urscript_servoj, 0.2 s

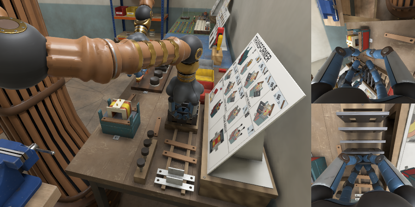R joints 25 70 -97 84 76 -73 101, 702 12 82, -2 17 -98, 76 -64 -12, 11, tips 0 -16 178, 14 -1 179, -1 15 179, -15 1 179. L joints 54 105 -138 135 56 -1 52, 448 103 185, 6 -71 -71, -75 44 -50, 35, tips 0 27 179, 28 0 178, 0 -27 179, -27 0 179. Torso joints 471. Base. Camera 788 -573 542, -27 77 -58, 95 32 0
servoj([0.4341, 1.2177, -1.6950, 1.4714, 1.3239, -1.2698, 1.7670]) # right
rq_move(240) # right
set_thumb([0.000, -0.016, 0.178]) # right
set_index([0.014, -0.001, 0.179]) # right
set_middle([-0.001, 0.015, 0.179]) # right
set_ring([-0.015, 0.001, 0.179]) # right
servoj([0.9384, 1.8402, -2.4132, 2.3501, 0.9840, -0.0109, 0.9052]) # left
rq_move(209) # left
set_thumb([0.000, 0.027, 0.179]) # left
set_index([0.028, 0.000, 0.178]) # left
set_middle([0.000, -0.027, 0.179]) # left
set_ring([-0.027, 0.000, 0.179]) # left
set_torso([0.471])
set_base([0.000, 0.000, 0.0000])

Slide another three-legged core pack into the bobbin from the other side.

servoj([0.4345, 1.2177, -1.6949, 1.4728, 1.3239, -1.2698, 1.7678]) # right
rq_move(255) # right
set_thumb([0.000, -0.004, 0.172]) # right
set_index([-0.002, 0.001, 0.168]) # right
set_middle([0.001, -0.002, 0.168]) # right
set_ring([0.002, -0.001, 0.168]) # right
servoj([0.9396, 1.8397, -2.4126, 2.3507, 0.9835, -0.0119, 0.9048]) # left
set_middle([0.000, -0.028, 0.179]) # left
set_ring([-0.027, 0.000, 0.178]) # left
